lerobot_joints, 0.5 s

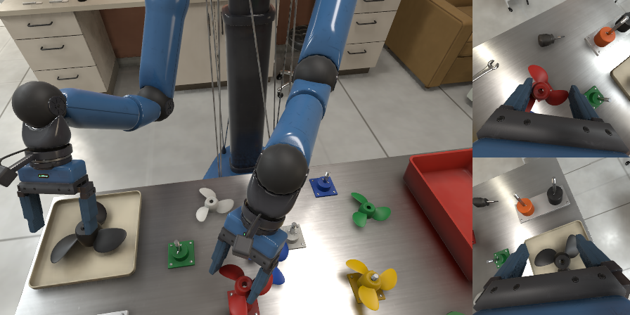R joints 31 25 107 11 -103 165, 576 -467 142, 51 -10 -86, -19 -98 0, 94. L joints -28 49 55 9 -73 164, 709 -162 106, 38 -38 -84, -70 -71 0, 72. Torso joints 656. Camera 883 -177 631, -65 8 -75, 14 99 -1
{"right_j1.pos": 31.0, "right_j2.pos": 25.0, "right_j3.pos": 107.5, "right_j4.pos": 10.6, "right_j5.pos": -102.7, "right_j6.pos": 165.0, "right_grip.pos": 100, "left_j1.pos": -28.3, "left_j2.pos": 49.5, "left_j3.pos": 54.9, "left_j4.pos": 9.3, "left_j5.pos": -72.9, "left_j6.pos": 163.6, "left_grip.pos": 76, "t1.pos": 655.7}

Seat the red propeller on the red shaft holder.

{"right_j1.pos": 31.0, "right_j2.pos": 25.1, "right_j3.pos": 107.4, "right_j4.pos": 10.6, "right_j5.pos": -102.7, "right_j6.pos": 164.9, "right_grip.pos": 100, "left_j1.pos": -28.4, "left_j2.pos": 50.3, "left_j3.pos": 51.4, "left_j4.pos": 9.3, "left_j5.pos": -70.0, "left_j6.pos": 163.3, "left_grip.pos": 68, "t1.pos": 655.7}
